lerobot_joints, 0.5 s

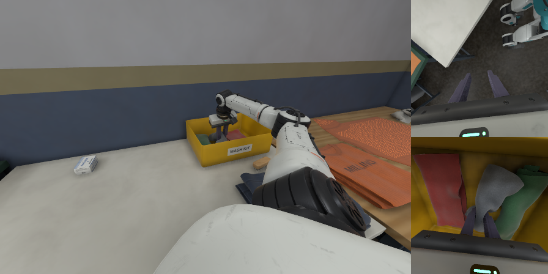R joints -49 85 55 65 72 -80 -160, 328 -792 47, 11 -29 -95, 76 64 -11, 22. L joints 96 72 -58 118 108 -112 -39, 365 315 221, 15 -10 -98, -99 -1 -15, 51. Torso joints 284. Base. Head -66 29. Camera 107 -83 460, 36 -80 -48, -91 -41 0
{"right_j1.pos": -49.1, "right_j2.pos": 84.9, "right_j3.pos": 55.5, "right_j4.pos": 64.8, "right_j5.pos": 72.5, "right_j6.pos": -80.2, "right_j7.pos": -160.1, "right_grip.pos": 17, "left_j1.pos": 96.3, "left_j2.pos": 71.9, "left_j3.pos": -58.0, "left_j4.pos": 118.0, "left_j5.pos": 108.4, "left_j6.pos": -112.0, "left_j7.pos": -38.6, "left_grip.pos": 40, "t1.pos": 283.9, "forward.pos": 0.0, "left.pos": 0.0, "turn_left.pos": 0.0, "pan.pos": -65.9, "tilt.pos": 28.6}

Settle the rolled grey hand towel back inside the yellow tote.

{"right_j1.pos": -50.7, "right_j2.pos": 88.5, "right_j3.pos": 51.1, "right_j4.pos": 56.0, "right_j5.pos": 81.9, "right_j6.pos": -76.4, "right_j7.pos": -164.5, "right_grip.pos": 17, "left_j1.pos": 96.3, "left_j2.pos": 71.8, "left_j3.pos": -58.0, "left_j4.pos": 118.0, "left_j5.pos": 108.4, "left_j6.pos": -112.0, "left_j7.pos": -38.6, "left_grip.pos": 40, "t1.pos": 283.9, "forward.pos": 0.0, "left.pos": 0.0, "turn_left.pos": 0.0, "pan.pos": -65.9, "tilt.pos": 28.6}
